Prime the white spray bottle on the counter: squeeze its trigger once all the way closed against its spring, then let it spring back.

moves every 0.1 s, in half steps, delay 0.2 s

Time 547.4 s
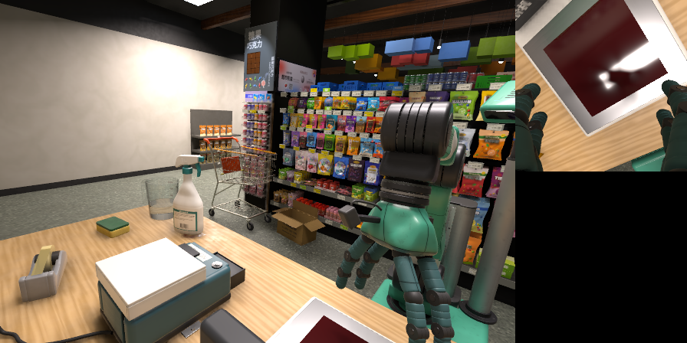C513 R547566326489598482476515596126t518426647i518574647m482574647r482426647e602525392

hold
R500498500
R500490500e500490500
R500480500e500478500
R500468500e500466500
R500460500e500460500
R500450500e498456499
R500442500e497456497
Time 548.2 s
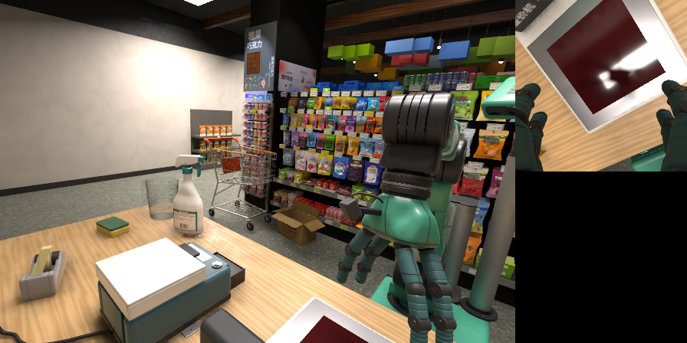C513 R547562326489598482476515596126t518426647i518574647m482574647r482426647e602522392

R500446500e499454498
R500450500e498454499
R500454500e500454500
R500456500e500454500
R500456500e500454500
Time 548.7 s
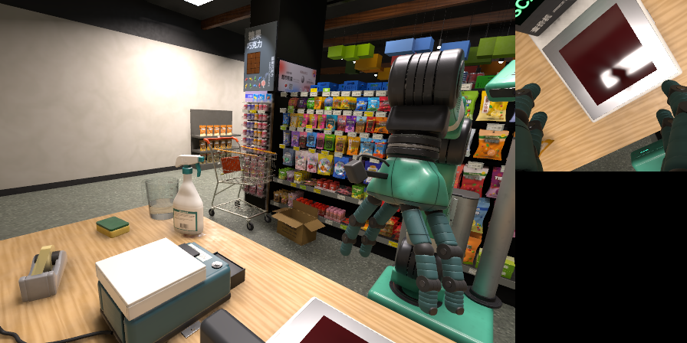C513 R547549326489598482476515596126t518426647i518574647m482574647r482426647e602511392

R500454500e500454500
R500454500e500454500
R500458500e500454500
R500456500e500454500
R500452500e500454500
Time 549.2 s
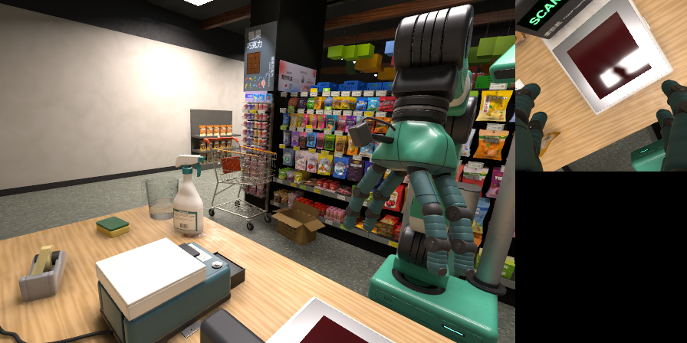C513 R547538326489598482476515596126t518426647i518574647m482574647r482426647e602500391

R500452500e500454500
R500456500e500454500
R500456500e500454500
R500454500e500454500
R500454500e500454500
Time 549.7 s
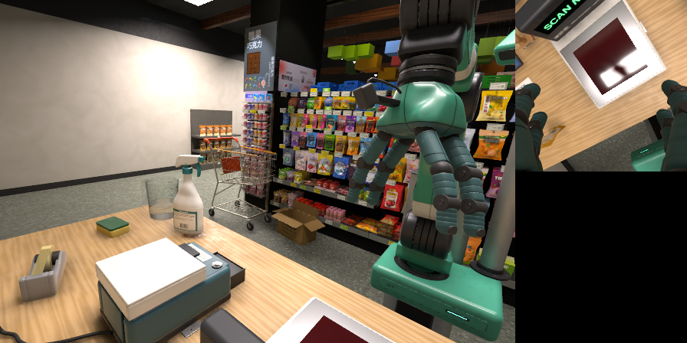C513 R547527326489598482476515596126t518426647i518574647m482574647r482426647e602488391

R500456500e500454500
R500456500e500454500
R500454500e500454500
R500454500e500454500
R500458500e502454501
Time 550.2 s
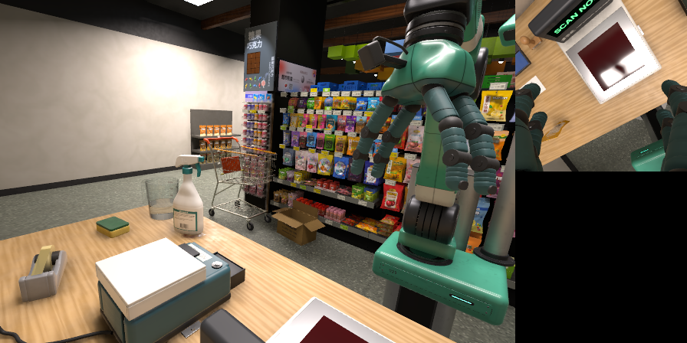C513 R547516326489598482476515596126t518426647i518574647m482574647r482426647e602477392

R500466500e503454503
R500474500e503460503
R500484500e501476502
hold
hold
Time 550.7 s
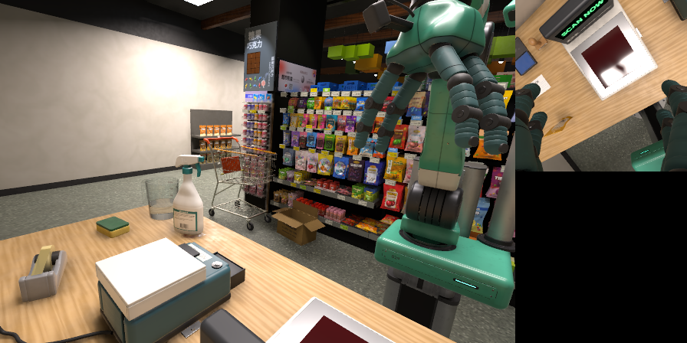C513 R547506326489598482476515596126t518426647i518574647m482574647r482426647e602466392

hold
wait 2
R491490518502504509500
R482482541501508517500
R474472561501512525500
R470468568502512530500
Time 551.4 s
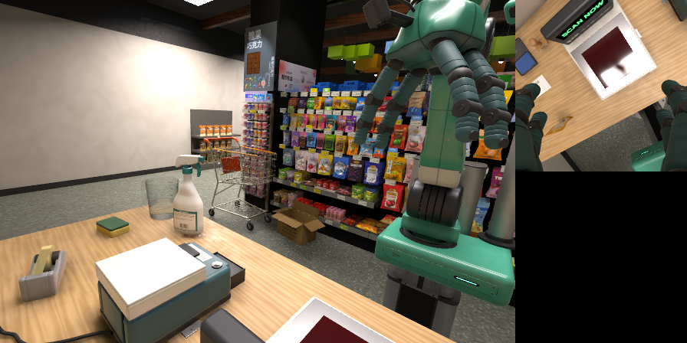C513 R546505327487598482476514596126t518426647i518574647m482574647r482426647e603465393

R467464572503514534500
R465464573504514537500
R466464576502516536500
R463466577503516534500
R466466576503516534500
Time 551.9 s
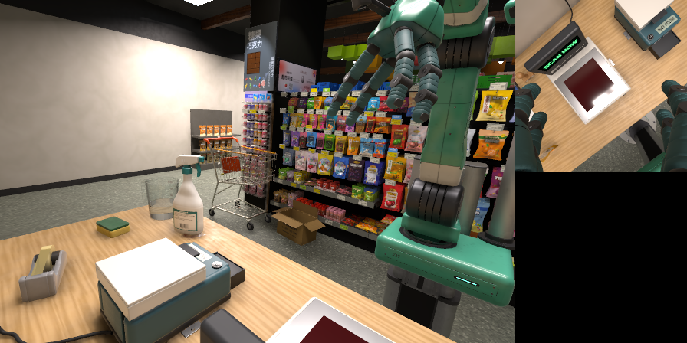C513 R538498343462591487484508598126t518426647i518574647m482574647r482426647e612460405

R464464575505514535500
R466464576504514537500
R464466575505516535500
R468470570503514532500
R470474560502512528500
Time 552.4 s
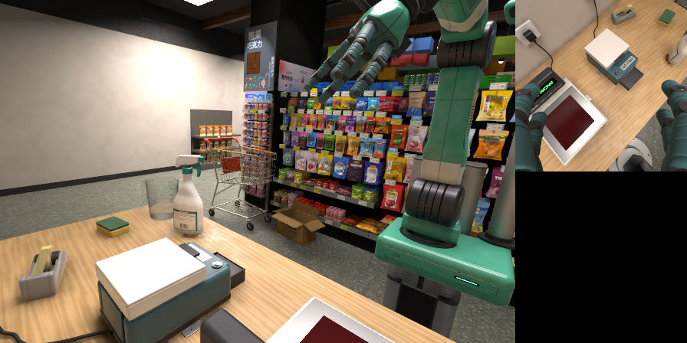C513 R529489362436577495495502600126t518426647i518574647m482574647r482426647e623459416

R476478549502510523500
R483482537501508519500
R490490522
R495496509501502504500
hold
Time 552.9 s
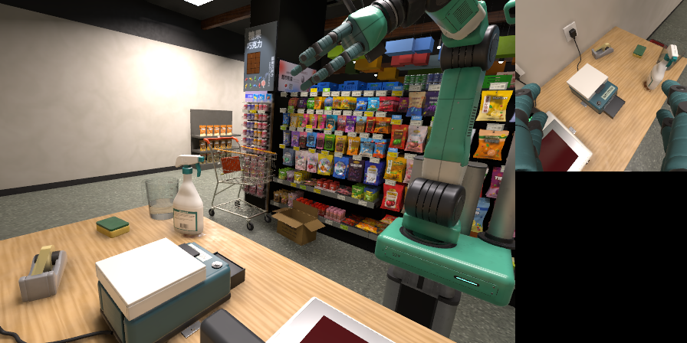C513 R522482377421561503504500600126t518426647i518574647m482574647r482426647e629459421

hold
hold
R483506524500504500500t500512500i500488500m500488500r500512500
R464514552500506500500
R445526576501508498500t500511500i500489500m500489500r500511500
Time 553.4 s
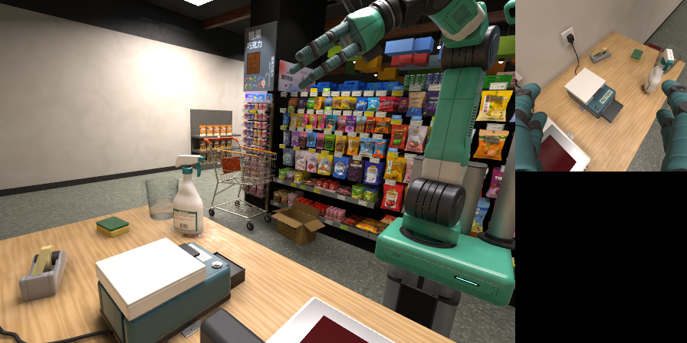C513 R521482378419559504505500600126t518426647i518574647m482574647r482426647e630459422

R438534586499508498500t500507499i500490499m500490499r500510499
R435538590499508498500t500506500i500489500m500489500r500511500
R434542593501508498500t500505500i500489500m500489500r500511500
R434546591501508498500t500506500i500488500m500488500r500512500
R432550591501508498500t500507500i500489500m500489500r500511500
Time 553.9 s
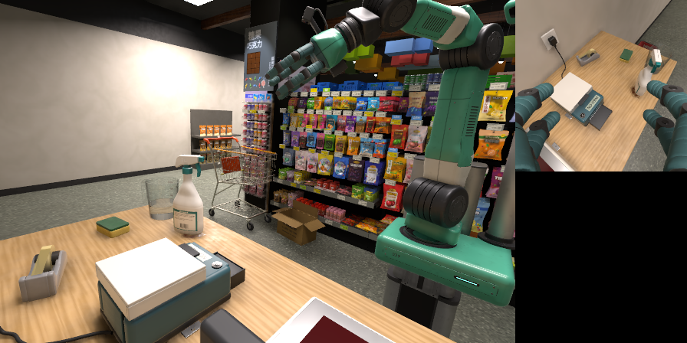C513 R509488395421560508511501599097t518442647i518556647m482556647r482444647e628459419

R431550588501508498500t500508500i500489500m500489500r500511500
R431552588501508498500t500508500i500495500m500495500r500505500
R432556587t500509500i500495500m500495500r500505500
R432558585500506500500t500509500i500495500m500495500r500505500
R431558582500508500500t500509500i500496500m500496500r500504500
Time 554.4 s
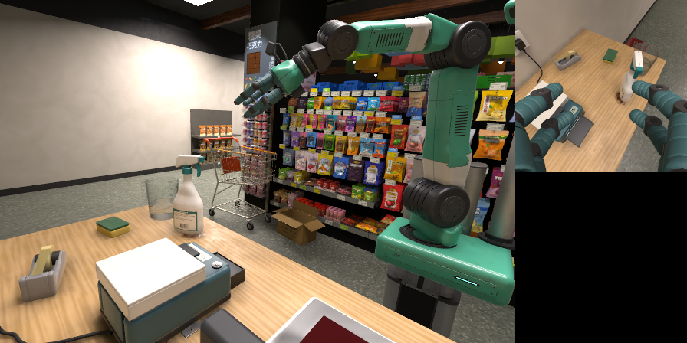C513 R492500417423562513517500599072t518452647i518541647m482541647r482459647e616459417

R429560580501508498500t500504500i500490499m500490499r500510499
R429564575501508498500t500503500i500499500m500499500r500501500
R427564573501506498500
R430562563500506500500
R435558554500506500500
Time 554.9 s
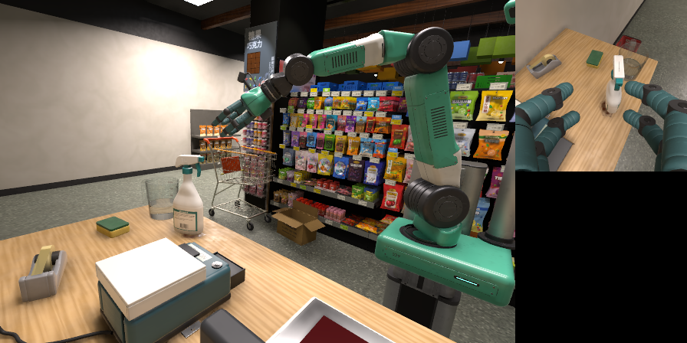C513 R475515437425563517523500597054t518463647i518533646m482533646r482467646e597463420

R445550538500506500500
R455538525500506500500
R474522511
R491508504502502501500
hold
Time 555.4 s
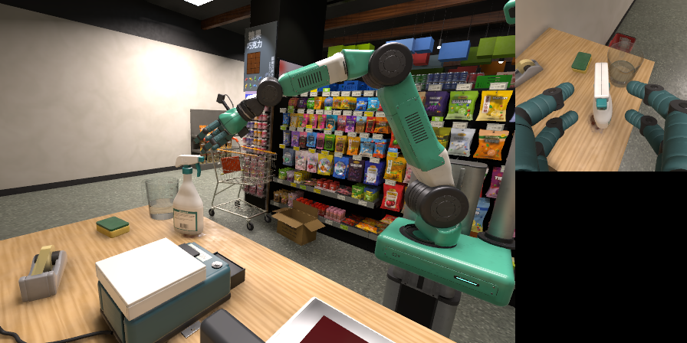C513 R460528449426564521527501596056t518464647i518536647m482536647r482464647e580470425

hold
hold
R489514503
R480528505
R467542507499500498500
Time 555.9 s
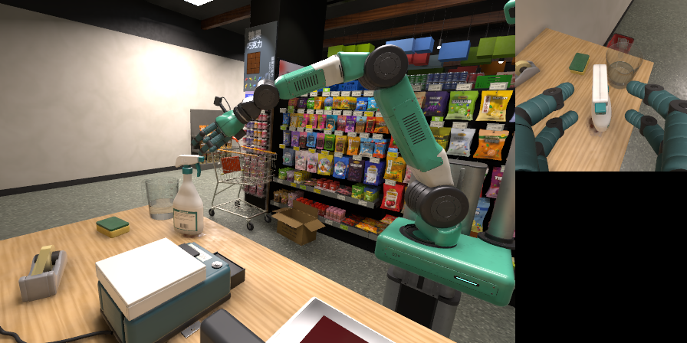C513 R459529450426564522528500596056t518464647i518536647m482536647r482464647e578471425

R462544508
R459544511
R459544513
R459538511
R464532510
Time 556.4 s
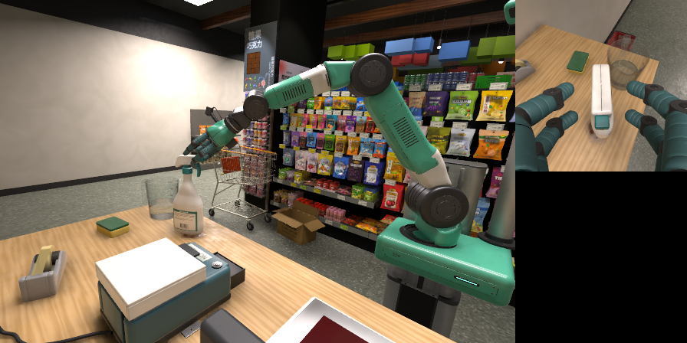C513 R452538451427565521528500596056t518464647i518536647m482536647r482464647e570477427

R473524509
R479520507
R489510503
R496504501
hold
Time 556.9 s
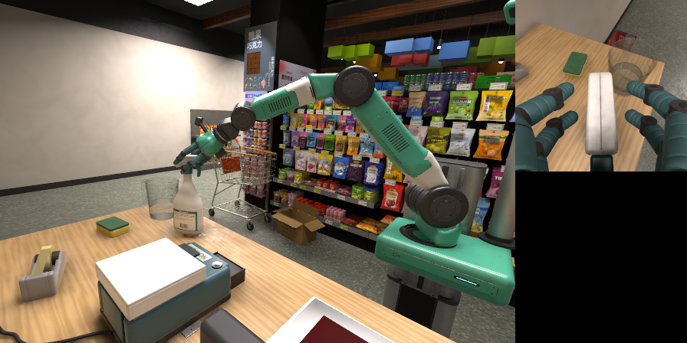C513 R444545454427565521528500596056t518464647i518536647m482536647r482464647e561483429

hold
Rt500512500i500488500m500488500r500512500
hold
Rt500513500i500488500m500487500r500512500
Rt500513500i500487500m500487500r500513500
Rt500504499i500495499m500495499r500505499
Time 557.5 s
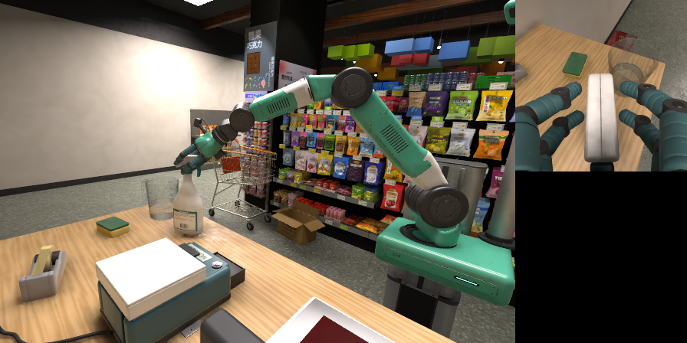C513 R443546454427565521528500596037t518474647i518526647m482526647r482474647e561484429

Rt500509497i500486495m500485495r500515495
Rt500515493i500477489m500473488r500526488
Rt500521490i500470484m500466483r500534483
Rt500519491i500472486
hold
hold
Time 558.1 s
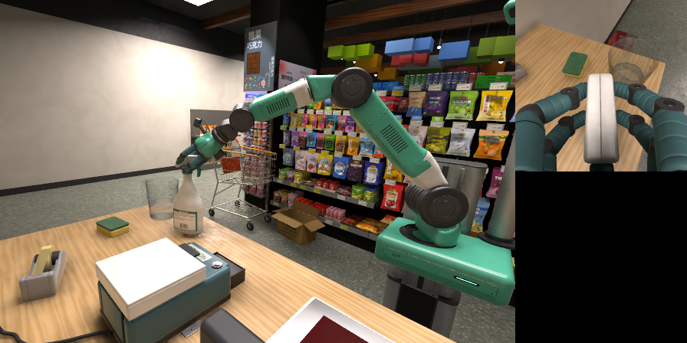C513 R443546454427565521528500596018t518483645i518517645m482521646r482479646e561484429

hold
hold
R502496501
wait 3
R502488499500504500500
R503482497500510500500
R505478495501516502500
R508480494501524502500
R512486493500530500500
R512488493500532500500
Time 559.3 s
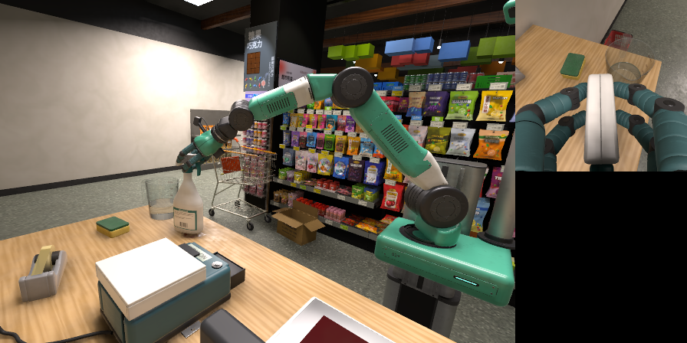C513 R444544454428565526534500594018t518483645i518517645m482521646r482479646e561483427

R512492493502532501500
R510496495501530502500
R507504496499526502500
R507512498500522500500
R507514498
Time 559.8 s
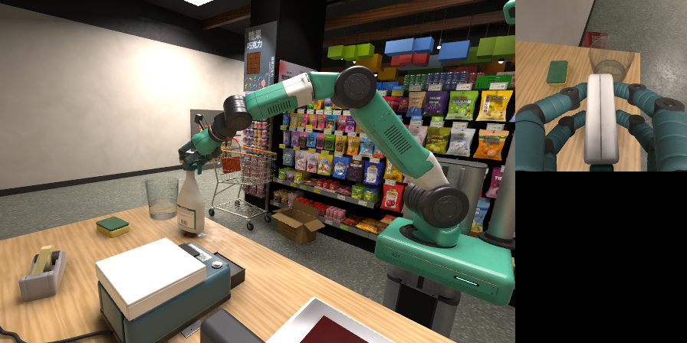C513 R446543453437564543556500583018t518483645i518517645m482521646r482479646e559484422

R505510497500506500500
R504506499
hold
R502500499
hold
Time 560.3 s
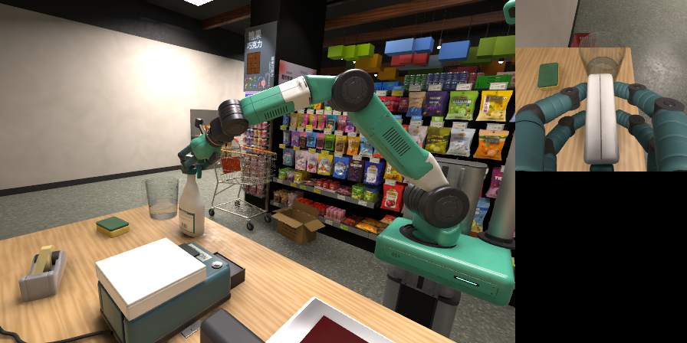C513 R447546453441564549564500577018t518483645i518517645m482521646r482479646e557486420

hold
R502496499
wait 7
R502500501t500513495i500480492m500476490r500524490
Rt500504499i500494498m500493498r500507498
Rt500499500i500501500m500501500r500499500
Rt500497500i500503500m500503500r500497500
R501500498t500495500i500506500m500505500r500495500
Rt500480500i500520500m500518499r500482499
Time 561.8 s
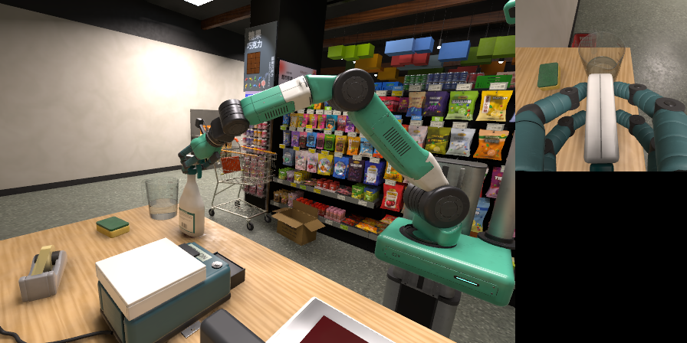C513 R447546453441564549564500577020t518482646i518518645m482522647r482478647e557486420

Rt500469501i500530501m500528500r500472500
Rt500468501i500532501m500529500r500471500
hold
hold
hold
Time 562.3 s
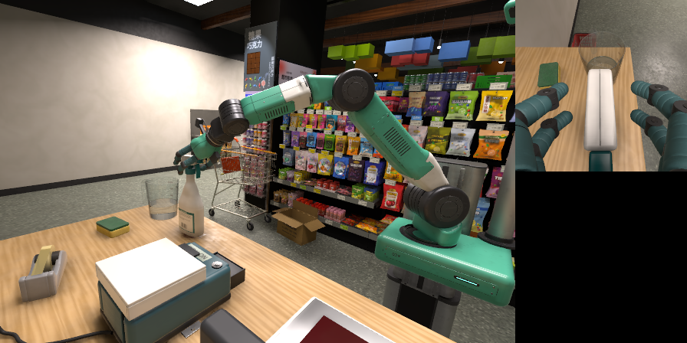C513 R447546453441564549564500577077t518452647i518545647m482547647r482453647e557486420

hold
Ri500501500
hold
R504496499
R518478488497498495500
R533460480494492492500
R543448481493482490500
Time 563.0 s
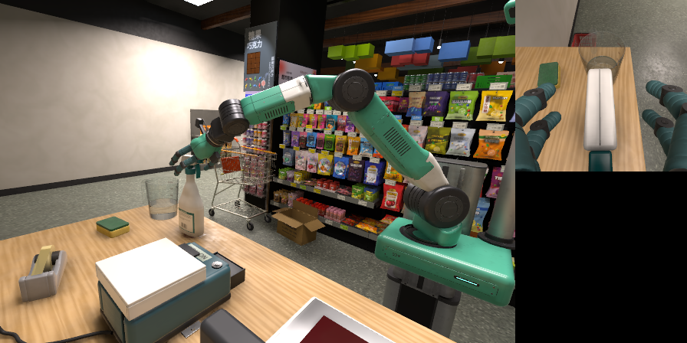C513 R448546453441564549564500577097t518443647i518557647m482556647r482444647e557486420

R545450490491472487500
R538458498493466488500
R530468504493464490500
R524476509494464492500
R521482512496464493500
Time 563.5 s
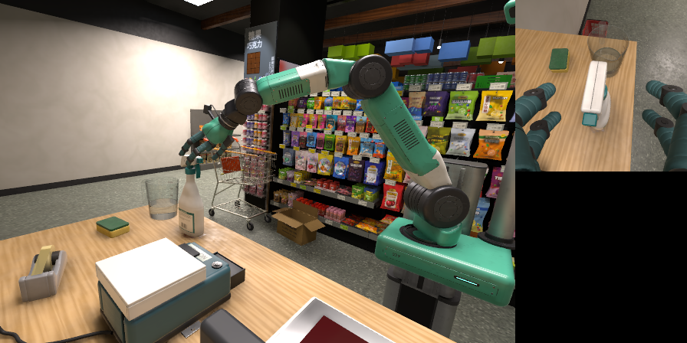C513 R456535449440572536551500586097t518443647i518557647m482556647r482443647e568477422

R518486516498464493500
R514488516498464493500
R512492518499464496500
R511494520499462498500
R511498520499460498500
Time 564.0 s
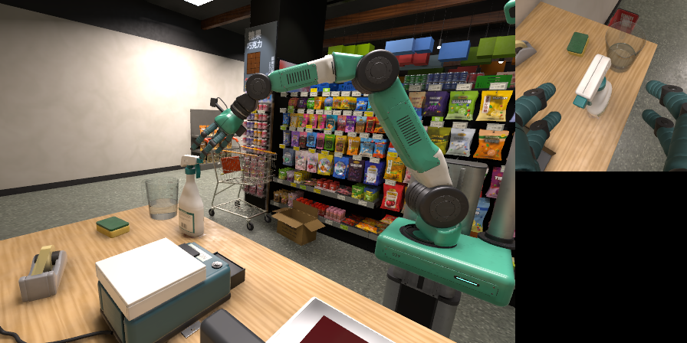C513 R462531451437576515523500597097t518443647i518557647m482556647r482443647e575473428

R508498523499460498500
R506502523499460498500
R505502524500460500500
R505504524500460500500
R505504524499460502500
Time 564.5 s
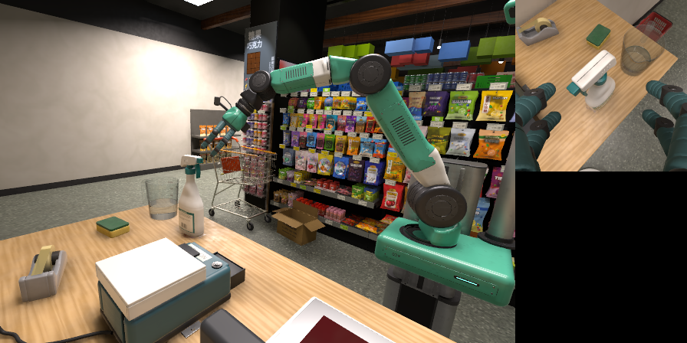C513 R464530456437578493491501600097t518443647i518557647m482556647r482443647e574475436

R504506524497460503500
R501508525497460503500
R499512525497460503500
R497514524495462505500
R496516522494462507500
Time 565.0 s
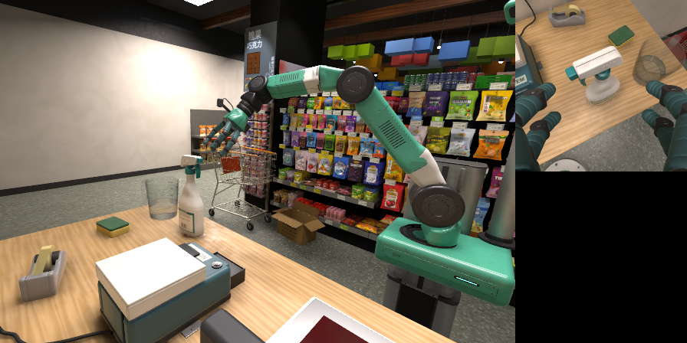C513 R465531461442576472458502591097t518443647i518557647m482556647r482443647e569481445

R496516522492464506500
R493518519492466506500
R492520512490470507500
R490520505489478509500
R492518500489486509500
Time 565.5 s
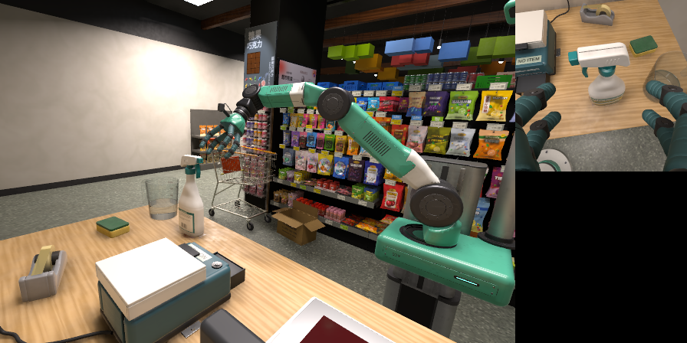C513 R464535466450572451432503573097t518443647i518557647m482556647r482443647e560495457

R495512496
hold
hold
hold
hold
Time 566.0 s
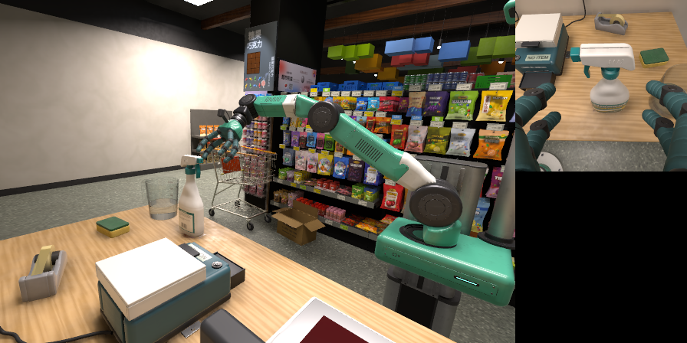C513 R463538466453566441424503565097t518443647i518557647m482556647r482443647e556503462

hold
R498502499
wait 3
R493514494t500503500r500501500
R487530488t500508500i500490501m500490501r500510501
R479546479t500504500i500496500m500496500r500504500
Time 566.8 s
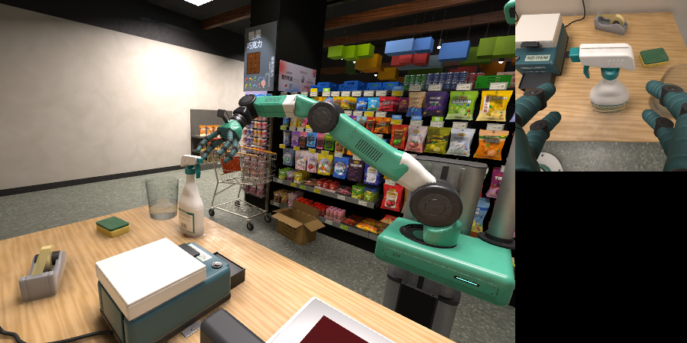C513 R463538466453566442424503565097t518443647i518557647m482556647r482443647e556503462

R476550476t500507500i500488500m500487500r500512500
R473550471t500499499i500501499m500501499r500498499
R471546469t500505500i500489500m500489500r500511500
R472538467t500497500i500505500m500506500r500495500
R476528468m500505500
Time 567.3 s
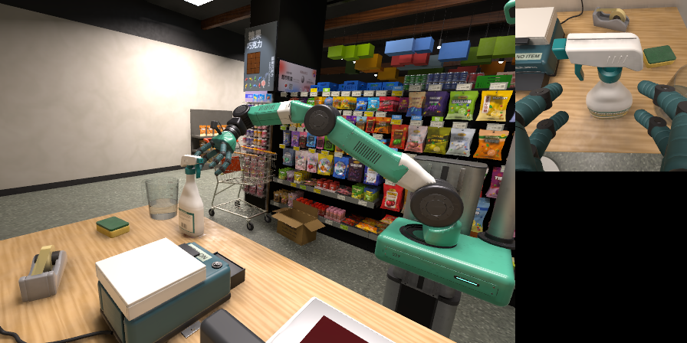C513 R457549460453566441424503565082t518450647i518548647m482548647r482452647e553506460

R480520476
R485514481
R491508489
hold
hold
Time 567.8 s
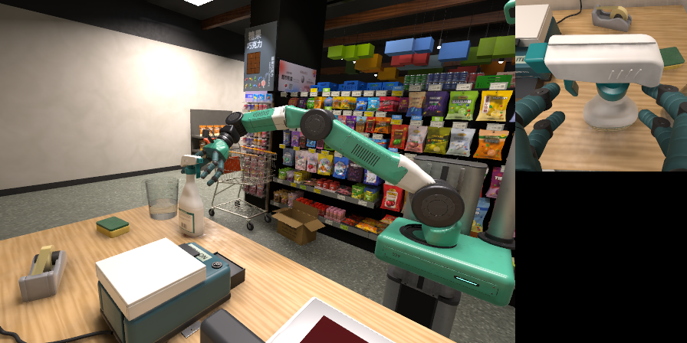C513 R452555454453566441424503565088t518448647i518552647m482552647r482448647e549509457

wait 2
Rt500508500i500495500m500494500r500505500
Rt500514500i500489500m500488500r500511500
Rr500511500
Ri500489500m500488500r500512500
Ri500489500m500488500r500512500
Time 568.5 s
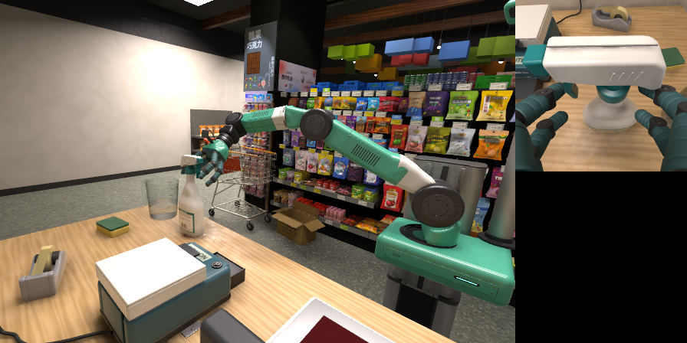C513 R452555454453566442424503565072t518458647i518546647m482545647r482454647e549509457

Rt500490500i500488500m500488500r500512500
Ri500502500m500488500r500512500
Rm500488500r500512500
Rt500500499i500498500m500495500r500505500
Rt500513499i500481496m500489496r500511496
